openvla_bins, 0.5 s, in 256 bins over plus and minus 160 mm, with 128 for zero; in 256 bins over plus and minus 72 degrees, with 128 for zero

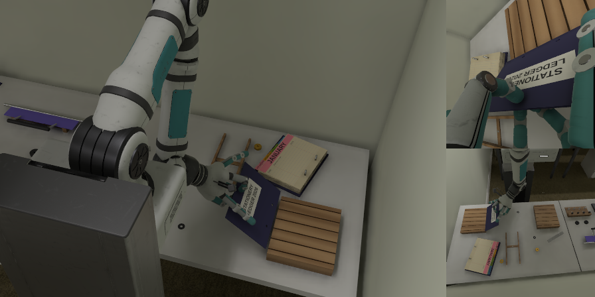R 51 119 1336, 73 31 61, -68 41 61, 2, tips 0 -7 132, 103 -34 138, 6 8 133, -6 8 133, -102 -33 138. Base. Camera 1135, 2 -72 -69

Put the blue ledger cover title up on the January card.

162 75 184 120 147 122 10 128 128 128 125 129 130 128 128 128 128 127 128 136 130 133 128 128 128
